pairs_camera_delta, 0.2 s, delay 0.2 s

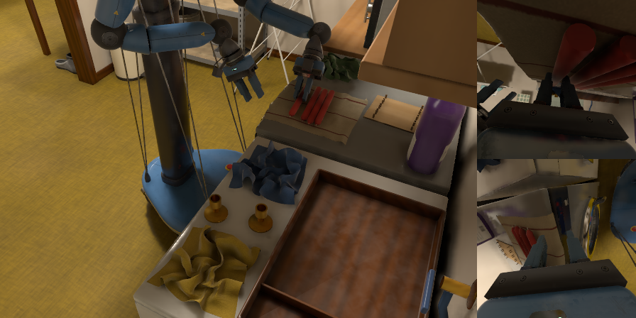R 49 -206 1283, 47 79 39, -75 13 64, 40. L 207 -210 1326, -30 95 -6, 92 27 -30, 20. Base. Camera 1610, 0 -74 -67

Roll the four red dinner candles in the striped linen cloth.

R: position x=+0 y=+0 z=+0 | L: position x=+0 y=+4 z=+2 rotation rx=+0.0 ry=+0.0 rz=+0.0 grip=-6 | base forward=+0 left=+0 turn_left=+0.0
